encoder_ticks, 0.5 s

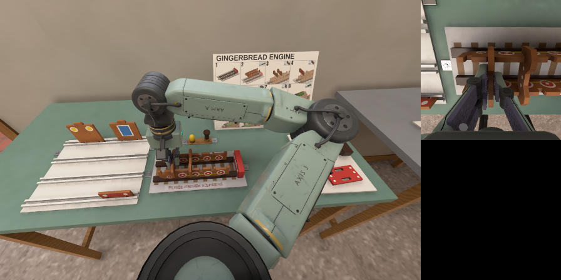R joints 53 100 -72 133 -71 96 -97, 545 87 67, 0 0 -100, -1 -100 0, 8. Torso joints 618. Base. Head -5 48. Camera 235 -7 500, 67 -6 -74, -8 -100 0
2651,3181,1229,3560,1243,3145,944,8,618,0,0,2048,1993,2593

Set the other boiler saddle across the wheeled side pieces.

2651,3178,1223,3563,1236,3142,945,24,618,0,0,2048,1993,2593
